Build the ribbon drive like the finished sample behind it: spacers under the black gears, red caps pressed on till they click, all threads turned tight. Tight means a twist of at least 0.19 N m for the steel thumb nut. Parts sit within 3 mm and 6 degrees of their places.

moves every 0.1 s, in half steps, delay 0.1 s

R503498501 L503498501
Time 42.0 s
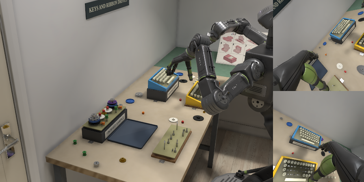C525 R594649698501600500426501568096t515488623i521606624m504606625r487607622l472604602e663609739 L552643608500600500575500433096t515512623i521394624m504394625r487393622l472396602e579642534

R503492501 L504492500
R504480500e497482499 L504478500e500484500
R504468498e497466499 L502466499e502470499
R503464501e497464499 L503466501e504468498
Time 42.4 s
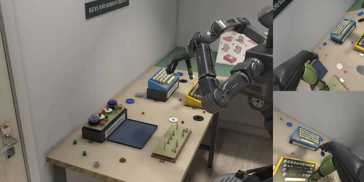C525 R594646698501600500426501568096t515488623i521606624m504606625r487607622l472604602e663608739 L552640608500600500575500433096t515512623i521394624m504394625r487393622l472396602e579640534

R503478501e497478499 L504478500e502482499
hold
hold
hold
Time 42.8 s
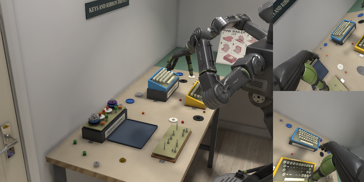C525 R594643698501600500426501568096t515488623i521606624m504606625r487607622l472604602e663602739 L552636608500600500575500433096t515512623i521394624m504394625r487393622l472396602e579635534

hold
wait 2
Li498500500m500512501r500507501l500501500
Li496500500m500543488r500533498l502518507
Li495500500m501559464r502561474l505549500
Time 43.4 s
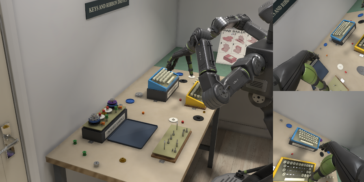C525 R594643698501600500426501568096t515488623i521606624m504606625r487607622l472604602e663602739 L552636608500600500575500433096t515512623i520394624m504401626r487398622l472397603e579635534

Lm502544454r502555453l507563475
Li498500500m502520465r504531452l505544455
Lr502506471l503516461
Lm500502493r500501488l501501481
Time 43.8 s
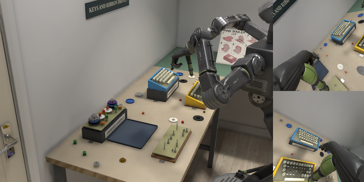C525 R594643698501600500426501568096t515488623i521606624m504606625r487607622l472604602e663602739 L552636608500600500575500433072t515512623i516396624m506455580r490460575l478462573e579635534

Lm500501495r500500494l501500493
Rm500499500 Ll501500495
Ri498500500m500488501r500494501l500499500 Ll500499497
Ri496500500m500457488r500467498l502482507
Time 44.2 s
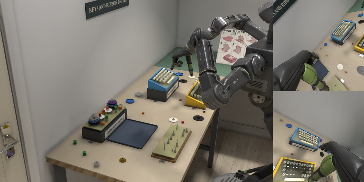C525 R594643698501600500426501568096t515488623i521606624m504606625r487607622l472604602e663602739 L552636608500600500574500433072t515512623i516395624m506457574r490460566l479461560e579635534

Ri495500500m502442464r502438474l505451500
Rm502456454r502444453l507437475
Ri498500500m502480465r503469452l505456455
Rl503483458
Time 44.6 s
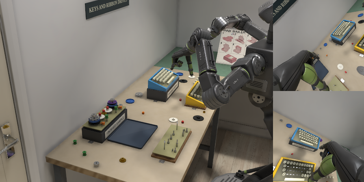C525 R594643698501600500426501568072t515488623i516604624m506546586r490542587l477544593e663602739 L552636608500600500574500433072t515512623i516395624m506457574r490460566l478461560e579635534

Rm500498493l500499479
Rm500499495l501500496
R502500506500498500500t500510501i500490501r500500496l501501498 L497502503t500490501i500510501
R501508517500494500500t500512501i500489501 L486510508t500488501i500511501
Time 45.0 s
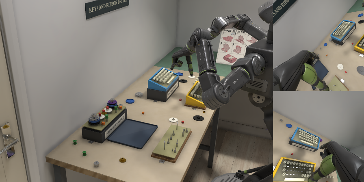C525 R594643698501600500426501567071t515488623i516605624m506544575r490540570l479538562e663602739 L552636608500600500574500433071t515512623i516395624m506457574r490460566l478461560e579635534

R499518533500486500500t500513501i500487500l500501498 L470520515t500487501i500513500
R497526549500478500500t500510497i499487490 L452532525t500490497i499513490
R493534564501474502500t500511490i500486484 L440542532t500489491i500514484
R491544576501468502500t501513483i501489484 L428550535t501487483i501512484
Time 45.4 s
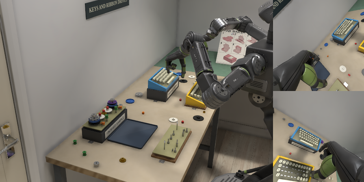C525 R593647707501600500418501558045t515504623i515585620m506543574r490540567l479539560e668607744 L543642612500600500574500433045t515496623i515415620m506457574r490460566l478461560e578634534

R490548583500464500500t501509485i502490491 L422552537t501491485i502510491
R490546585500464500500t501511491i502489497 L422552537t500489490i501510497
R490546585501464502500t500511497i500495500 L422554536t500489497i500505500
R490546585501464502500t500508499i500495500 L420554536503500501500t501492499i501505500
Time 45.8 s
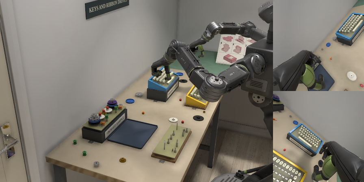C525 R590658725501600500406501535024t517518607i517571608m506543574r490540567l479539560e680617750 L526655619500600499574499433024t516482607i517429608m506457574r490460566l478461560e575628537

R490546585501464502500t500502499e527530508 L422552537t500498500i500503500
R490546585501464502500t500499500 L426548536t500501500
R490548585501464502500t500499500 L435542532t500501500i500501500
R489546585501464502500i500499500 L446534527i500501500e471476545
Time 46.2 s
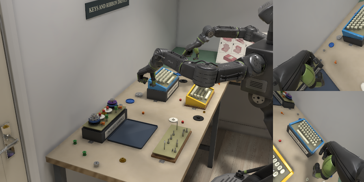C525 R587669743501600500400501508018t517523606i517568608m506543574r490540567l479539560e686625753 L509667627501600499574499433017t516477607i517432608m506457574r490460566l478461560e568617545

R490546583501464502500t500506499i501493498m500500499r500501498l500500498 L461526521t501495498i501506498m500500499r500500499l501500498e478486535
R490544578501466502500t500502499i500498499m500501500r500501499l501500500 L473518514t500498499i500502499m500499500r500501500l501500500e487486525
R492540569503468501500t501507498i501494498m500500498r500500498l500500498 L485508506t501493498i501506498m500500498r500500498l500500498e491488519
R496532556503474501500t501500501i500503501m500500501r500500501l500500501 L497500503501498502500t500500501i499497501m500500501r500500501l500500501
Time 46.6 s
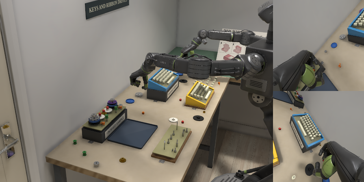C525 R584679761500600499401500483013t517526606i518565607m506543573r490540566l479539559e682632751 L501672630500600500574499432013t517474605i518435607m506456573r490460565l479461559e563612553

R496522543502480499500 L503496501
R499514529500488500500i499504501r500500501
R501508517501492502500
hold
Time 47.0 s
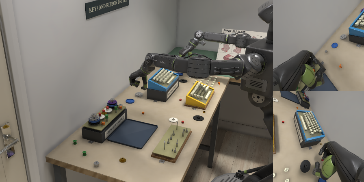C525 R582684769500600499405500470013t518527607i517567607m506543574r490540566l478539560e673636748 L501673631500600500574500433014t517474606i517433607m506457574r490460566l479461560e563611553

hold
hold
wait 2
R506496499 L506494499
hold
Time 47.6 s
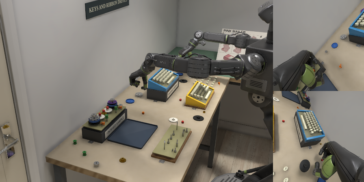C525 R582684769499600500405499469014t518526607i517568607m506543574r490540566l478539560e672636747 L501673631500600500574500433014t517474606i517433608m506457574r490460566l479461560e563611553

hold
hold
hold
B502499503
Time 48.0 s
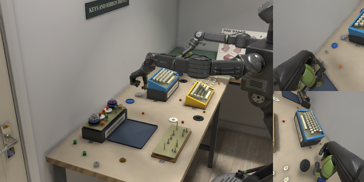C525 R583684769499600500405499469014t518526607i517568607m506543574r490540566l478539560e673636748 L501672631500600500574500433014t517474606i517433608m506457574r490460566l479461560e563611553

B509494514
B521487530
B533481547
B542476558
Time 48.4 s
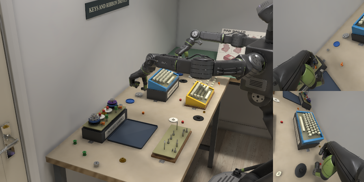C525 R573683769499600500407499463014t518526607i517568607m506543574r490540566l478539560e666636752 L500672625500600500578501438014t517474606i517433608m506457574r490460566l479461560e565611553

B546474564
B546474565
B542477559
B534481548
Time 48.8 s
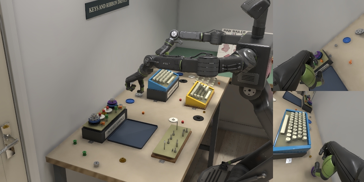C525 R539685770500600499416499447014t518526607i517568607m506543574r490540566l478539560e635636769 L494672615500600499589500454014t517474606i517433608m506457574r490460566l479461560e573611555

B523487533
B510494516
hold
hold
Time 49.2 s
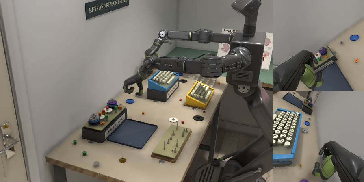C525 R524684767500600500420500440014t518526607i517568607m506543574r490540566l478539560e617636776 L493672609500600500592500461014t517474606i517433608m506457574r490460566l479461560e578612555

hold
hold
hold
hold
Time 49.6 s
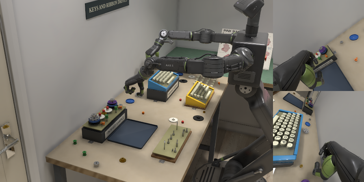C525 R525684766499600500420500440014t518526607i517568607m506543574r490540566l478539560e617636775 L494672608500600500592500461014t517474606i517433608m506457574r490460566l479461560e578611556

hold
hold
hold
R505514502
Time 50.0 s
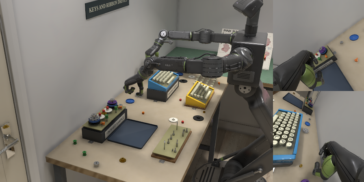C525 R525684767500600500420499440014t518526607i517568607m506543574r490540566l478539560e617636776 L494672609500600500592500461014t517474606i517433608m506457574r490460566l479461560e578611556

R504534505
R507556506500502500500
R509570507
R510576509
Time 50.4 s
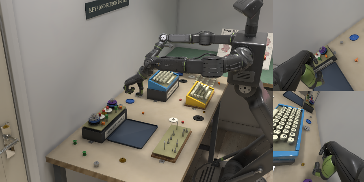C525 R526693767500600500420500440014t518526607i517568607m506543574r490540566l478539560e618639775 L493672609500600500592500461014t517474606i517433608m506457574r490460566l479461560e578611556

R509568507500502500500
R506552504
R505536502
R505520502
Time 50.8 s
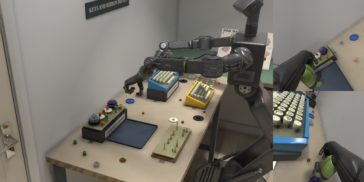C525 R527707769500600500419500441014t518526607i517568607m506543574r490540566l478539560e618647773 L494672609500600500592500461014t517474606i517433608m506457574r490460566l479461560e578611556

R503510503
R503502501
hold
hold
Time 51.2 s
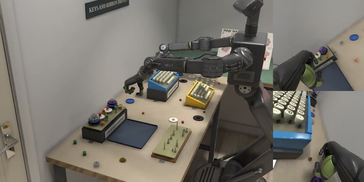C525 R527709769500600500419500441014t518526607i517568607m506543574r490540566l478539560e618649772 L494672609500600500592500461014t517474606i517433608m506457574r490460566l479461560e578611556

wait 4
R508500494
R512504488
R516512487
R516518487e509504507
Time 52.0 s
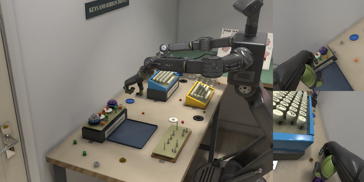C525 R528710767500600500419500441014t518526607i517568607m506543574r490540566l478539560e619649773 L494672609500600500592500461014t517474606i517433608m506457574r490460566l479461560e578611556

R512526493
R506528499
R502528499
R502520499
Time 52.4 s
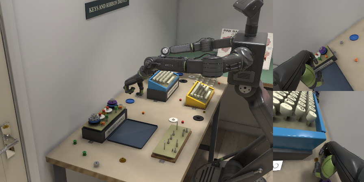C525 R530716766500600500419500441014t518526607i517568607m506543574r490540566l478539560e621651774 L494672609500600500592500461014t517474606i517433608m506457574r490460566l479461560e578611556

R503512501
R503506501
hold
Rt499500500
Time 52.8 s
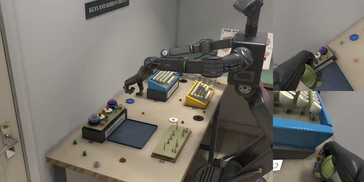C525 R530719766500600500419500441014t518526607i517568607m506543574r490540566l478539560e620653772 L494672609500600500592500461014t517474606i517433608m506457574r490460566l479461560e578611556

Ri500500501
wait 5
R504498500t500499500
R504492500i500501501
R503490501i499501501
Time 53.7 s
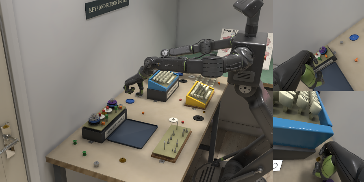C525 R530719766500600500419500441014t517526606i517567608m506543574r490540566l478539560e620653772 L494672609500600500592500461014t517474606i517433608m506457574r490460566l479461560e578611556

R501488502i500501500
Rt500501500i500500499
hold
hold
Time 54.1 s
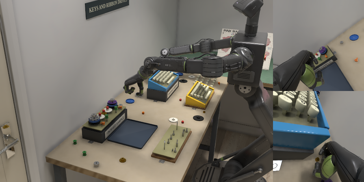C525 R530717766500600500419500441015t517526606i517568608m506543574r490540566l478539560e620652772 L494672609500600500592500461014t517474606i517433608m506457574r490460566l479461560e578611556

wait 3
Rt500505500i500495500
hold
hold
Ri501495500
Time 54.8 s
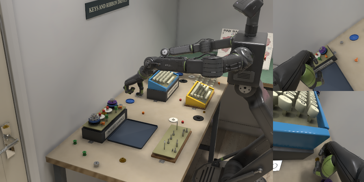C525 R530717766500600500419500441008t517530606i518564608m506543574r490540566l478539560e620652772 L494672609500600500592500461014t517474606i517433608m506457574r490460566l479461560e578611556

hold
Rt500501500i500495500
Rt500502500i500495500
Rt500503500i500495500
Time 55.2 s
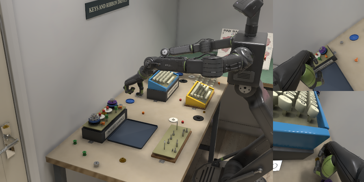C525 R530717766500600500419500441004t517532606i518559608m506543574r490540566l478539560e620652772 L494672609500600500592500461014t517474606i517433608m506457574r490460566l479461560e578611556

Rt501504500i501495500
Rt500502500i500497500
R503498503t501501498i501498498r500500499l501500499
Rt501503497i501496497m500500497r500500497l501500497
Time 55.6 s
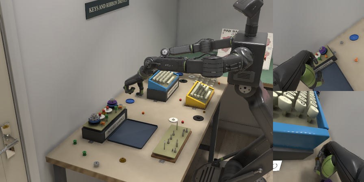C525 R530717766500600500419500441001t517534607i518557609m506543574r490540566l478539560e620652772 L494672609500600500592500461014t517474606i517433608m506457574r490460566l479461560e578611556

hold
Rt500504498i500495498m500500497r500500497
Rm500500497r500500497l500500498
Rm500500497l500500498
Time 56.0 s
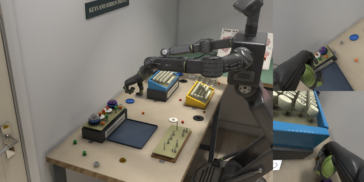C525 R530717766500600500419500441001t518534607i518557608m506543571r490540563l479539557e620652772 L494672609500600500592500461014t517474606i517433608m506457574r490460566l479461560e578611556

Rm500500497r500500497l501501498
R504494500m500500497r500500497l501501498
R504486500
R504472498i501495497m500501498r500501498l500501498
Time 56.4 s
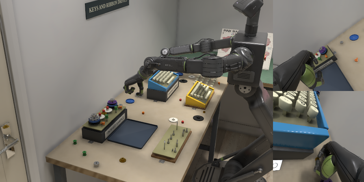C525 R530716766500600500419500441001t518533607i518557608m506543567r490540560l479540554e620652773 L494672609500600500592500461014t517474606i517433608m506457574r490460566l479461560e578611556

R506458493
R509444490500502500500
R510432487m500500499r500501499
R511416485500504500500e513456525
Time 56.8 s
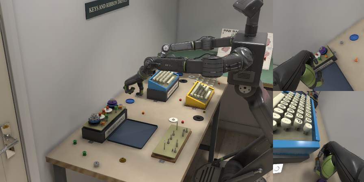C525 R531707764500600500419500442002t518533607i518557608m506544566r490541558l479541552e622648776 L494672609500600500592500461014t517474606i517433608m506457574r490460566l479461560e578611556

R514406481e517450525
R515400478498504501500e514450522
R515408478e506456515
R518420471500504500500e512464512
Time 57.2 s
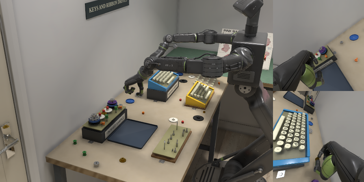C525 R533687760499600500417500444002t518533607i518557608m506544565r490541558l479541552e626638782 L494672609500600500592500461014t517474606i517433608m506457574r490460566l479461560e578611556

R524436455499508498500
R534450438499510498500
R543462423500512500500
R547474412500516500500
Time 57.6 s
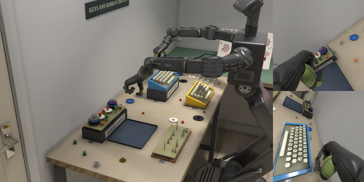C525 R539674749500600500414500449002t518533607i518557608m506544565r490541558l479541552e629631785 L494672609500600500592500461014t517474606i517433608m506457574r490460566l479461560e578611556

R550488407498516501500
R551500405498516501500
R551510405497516499500
R550516407499516498500e477500488
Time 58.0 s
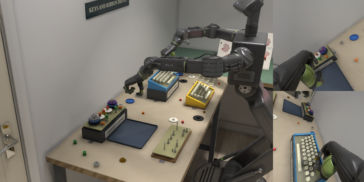C525 R549673728499600501408500460002t518533607i518557608m506544565r490541558l479541552e631629786 L494672609500600500592500461014t517474606i517433608m506457574r490460566l479461560e578611556

R551518406499516498500e468502481
R550518407497516499500e457504470
R551522405497516499500e449514463
R550524407500516500500
